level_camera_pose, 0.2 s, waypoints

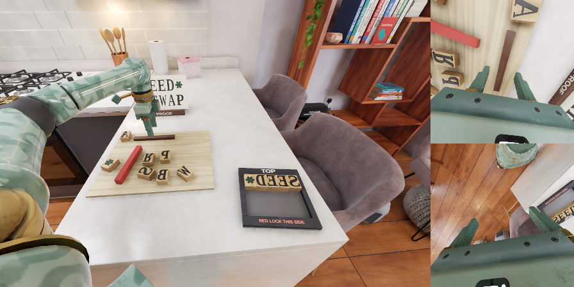R 336 179 2, 0 100 0, -83 0 56, 110. L -244 374 548, 0 100 -1, -8 1 100, 54. Base. Head 34 39. Camera 433, 0 63 77, 100 0 0
R584545250500600500417500556110 L439593387500600499492501600054 B500500500 E500500

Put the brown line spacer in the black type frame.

hold
